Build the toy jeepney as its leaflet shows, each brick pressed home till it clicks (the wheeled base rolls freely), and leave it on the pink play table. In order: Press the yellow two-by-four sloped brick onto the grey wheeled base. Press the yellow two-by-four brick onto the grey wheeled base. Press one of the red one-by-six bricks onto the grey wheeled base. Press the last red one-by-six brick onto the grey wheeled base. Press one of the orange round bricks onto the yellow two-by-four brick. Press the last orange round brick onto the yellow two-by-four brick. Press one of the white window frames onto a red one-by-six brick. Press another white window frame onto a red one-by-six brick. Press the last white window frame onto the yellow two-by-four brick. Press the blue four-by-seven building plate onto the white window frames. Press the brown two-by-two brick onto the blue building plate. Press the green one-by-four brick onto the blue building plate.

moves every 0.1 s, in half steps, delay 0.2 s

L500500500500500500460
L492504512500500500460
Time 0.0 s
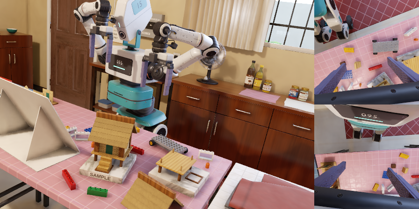C518 R430564611500600500575500434128e389510673 L505580546500600500575500434128e566527588

L477510529500502500460
L463532545500504500500
L452566557500508500460
L450590557500512500479
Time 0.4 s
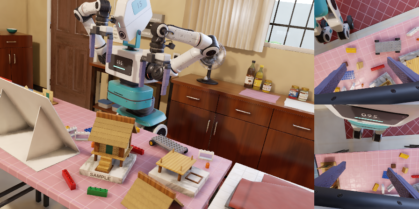C518 R430564611500600500575500434128e389510673 L500583552500600500574500433105e565526589

L454600553502512502500
L463606547502512502500e481502471
L469612539500514502500e471500465
L475610529500512502500e467504459
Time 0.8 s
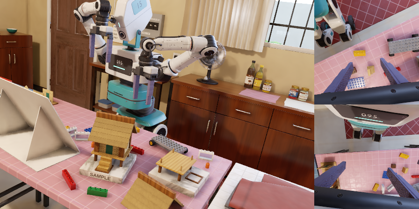C518 R430564611500600500575500434128e389510673 L490605564501600500568499427084e561525583

L483602520502508502500e465508459
L490582510e469508463
L496554504e481506475
L498530500
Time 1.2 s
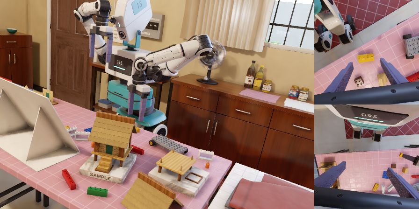C518 R430564611500600500575500434128e389510673 L486627568501600500563500422084e553526574

hold
hold
hold
L500502500
